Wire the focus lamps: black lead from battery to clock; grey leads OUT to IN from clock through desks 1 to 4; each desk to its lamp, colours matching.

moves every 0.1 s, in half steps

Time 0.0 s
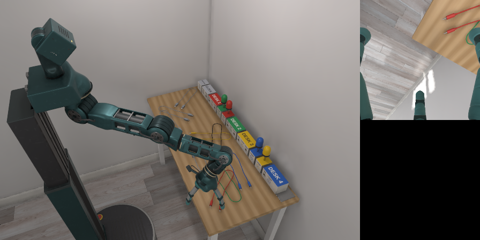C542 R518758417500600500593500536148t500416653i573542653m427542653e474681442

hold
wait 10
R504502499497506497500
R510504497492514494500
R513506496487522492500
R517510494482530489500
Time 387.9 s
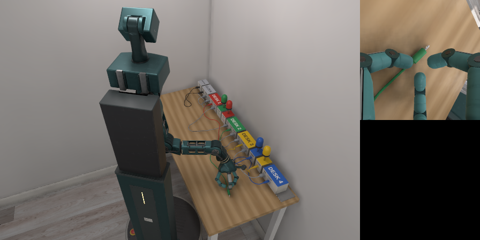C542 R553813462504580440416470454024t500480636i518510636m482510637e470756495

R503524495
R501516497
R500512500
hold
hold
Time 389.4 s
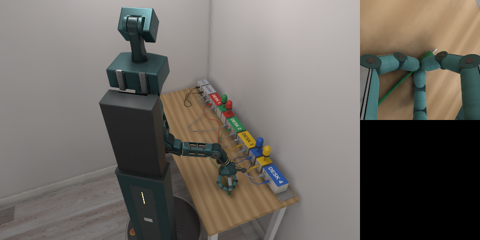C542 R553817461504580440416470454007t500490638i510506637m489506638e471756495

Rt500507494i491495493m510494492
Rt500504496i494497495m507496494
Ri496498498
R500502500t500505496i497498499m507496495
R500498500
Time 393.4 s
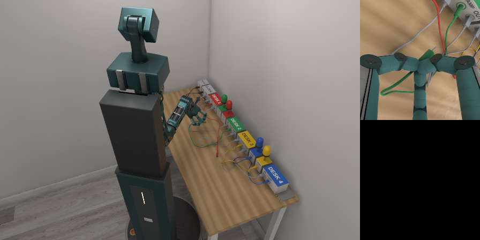C542 R524793577554584500538476411000t500490638i504502634m491505638e465756505

R545492614503462484500
R548494610503462482500
R547496600501464483500
R544500584499466485500
R536502564500472487500
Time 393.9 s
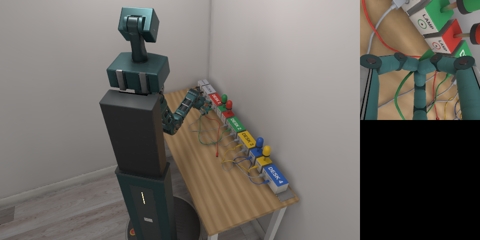C542 R536792604563576519560469427000t500490638i504502634m491505638e476751523

R527506544501478489500
R516504524499486492500
R508502510t500521482i481489479m525486473
R501500502t500519485i484491484m522487478
hold
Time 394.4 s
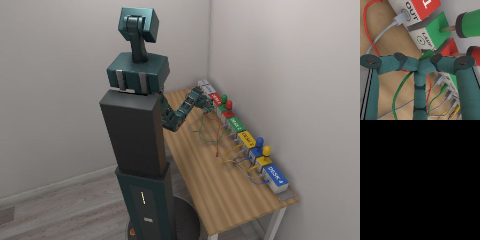C542 R540792609564573524565465432000t500490638i504502634m491505638e479749527

hold
hold
R495522497
R491544497
R488558495
R488556495
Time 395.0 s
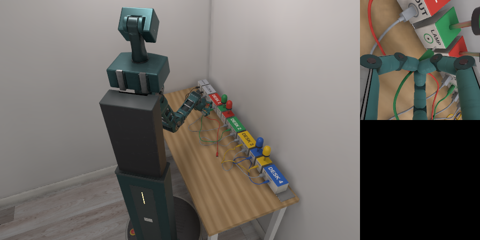C542 R538800608564573524565465432000t500490638i504502634m491505638e478749526

R488556495
R488552495
R493532498
R497512499
hold
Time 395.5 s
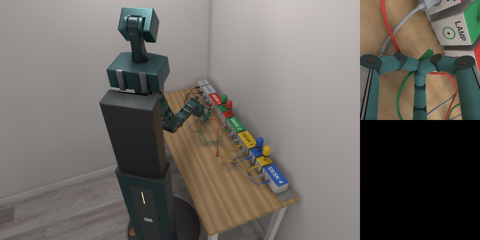C542 R536810607564573524565466432000t500490638i504502634m491505638e477750525

hold
R512498505499500503500
R524498509498502507500
R533496512498502507500
R536498514499502504500
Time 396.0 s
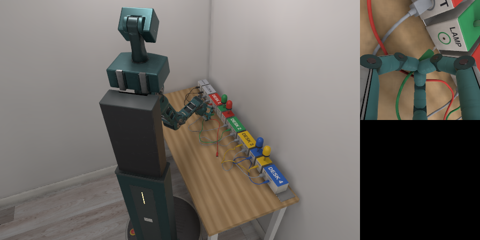C542 R541810609562575523565467432000t500490638i504502634m491505638e480748529

R531500511
R523500507
R518498505
R514498506
R513500506
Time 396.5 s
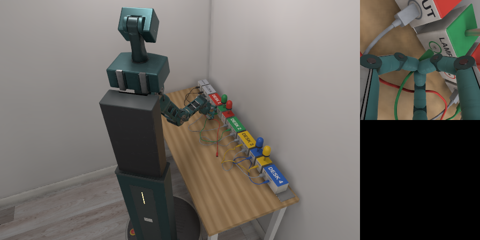C542 R546810611562575523565467431000t500490638i504502634m491505638e485744533

R512500505
hold
R507498502500500500500t500521482i481489480m524486474
Rt500522480i479488477m526485471
R503500501t500524478i478487474m528484467
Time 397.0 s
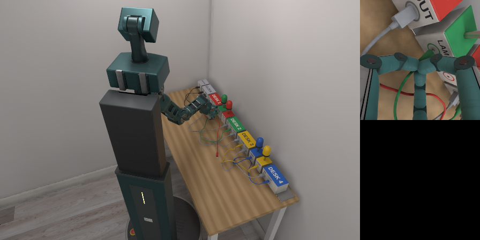C542 R547810611561576523565468432000t500490638i504502634m491505638e486743534

R503500501
R509498503
R516494505
R521494508
R526492510
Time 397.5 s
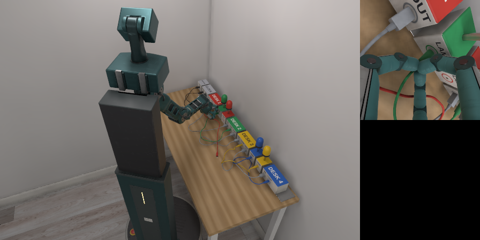C542 R549809612561576522566468432000t500490638i504502634m491505638e488742535

R531490511
R533488510
R533488512
R531488511
R526490508
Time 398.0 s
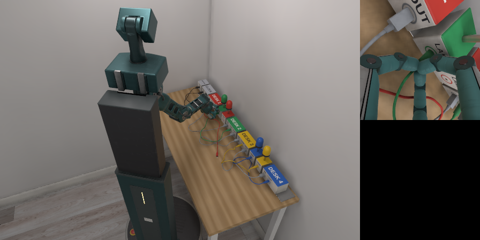C542 R549810612560577522566468432000t500490638i504502634m491505638e489741537

R517494507
R509496503
R504500501
R503500501
R503500501
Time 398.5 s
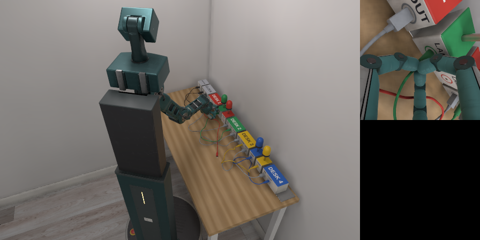C542 R549810612561576523565467432000t500490638i504502634m491505638e488742535

R503500501
hold
Rm528484468
Rt500518485i484491483m522487477
Rt500506493i497498495m509495490
Rt500496498i508504502m498501498
Rt500495499i509505503m496502499
Rt500495500i508505503m495503499
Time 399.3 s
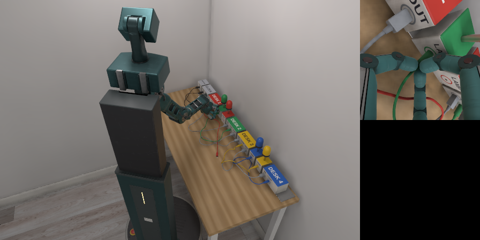C542 R549809612562575523565467431008t500486636i510506635m489506636e488742535

Ri507504503
Rt500499500i502501501m499501500
Rt500498500i504502501m498501501
R500494500t500495500i506504500m496502500
R497488499i507504500m496502500
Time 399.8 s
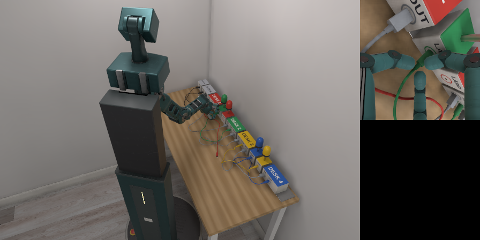C542 R549809612562575523565467432017t500483636i514508636m485509636e488742535

R495478497i507504500
R490474495498498501500i502501500
R487474492495486497500i499500500
R487480487491474497500
R485482480484460495500
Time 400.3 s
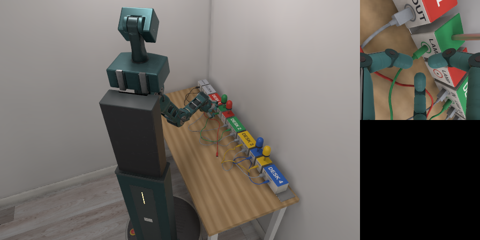C542 R547803610560575526571464439025t500480636i519511636m482510636e485745532

R484480476481450494500
R484478470478442490500
R484480465477440488500
R488486462475440489500
R490490461475440489500
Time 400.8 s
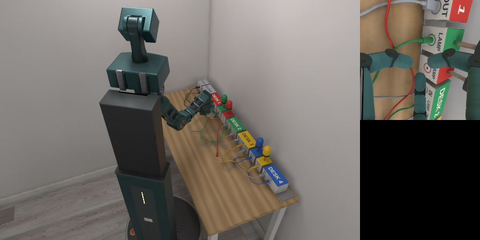C542 R542798602549577541586449494025t500480636i518510636m482510636e486747527

R493496465478446490500
R494500468482454491500
R496502476487464492500
R496502482489474493500
R499502490492486496500
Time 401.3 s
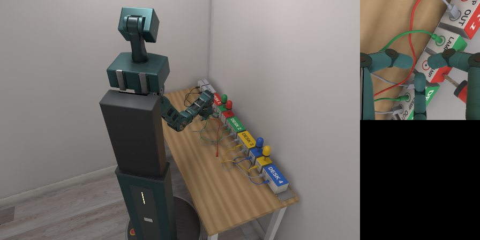C542 R540798595539580546578444530025t500480636i518510636m482510636e486747526

hold
hold
hold
R501494502
R501482502e500482500
R500466500e500464500
